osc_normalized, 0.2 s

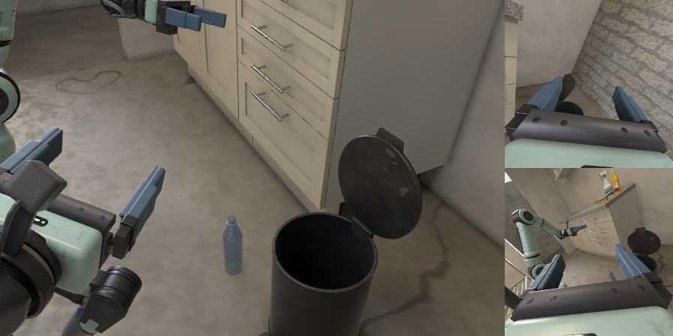R 374 -79 891, -10 99 -7, 96 8 -28, 94. L 247 478 819, 99 -13 -7, -11 -96 27, 94. Camera 615 -356 1155, -24 74 -62, 95 31 0

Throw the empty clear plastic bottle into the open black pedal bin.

[0.001, -0.001, -0.104, 0.000, 0.000, 0.000, -1.00, 0.001, -0.003, -0.108, 0.000, 0.000, 0.000, -1.00]
